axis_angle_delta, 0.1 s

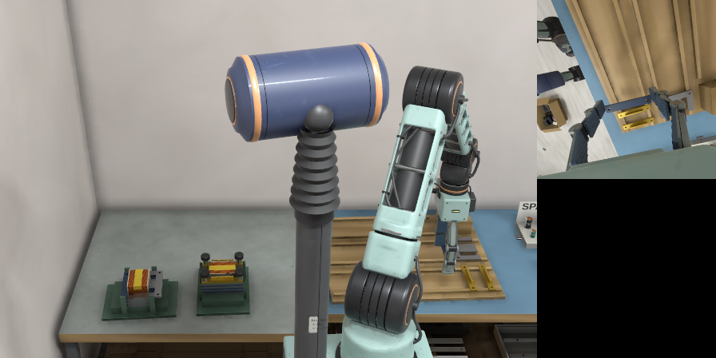R 440 -241 94, 0 0 -100, 100 -8 0, 95. Base. Camera -963 244 1170, 85 -4 -52, -6 -100 -1

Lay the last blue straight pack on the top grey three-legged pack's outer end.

position: -0.1 4.8 3.1; rotation: 0.00 0.04 -1.00 12.4; gripper: 8.6
base: 0.0 0.0 0.0
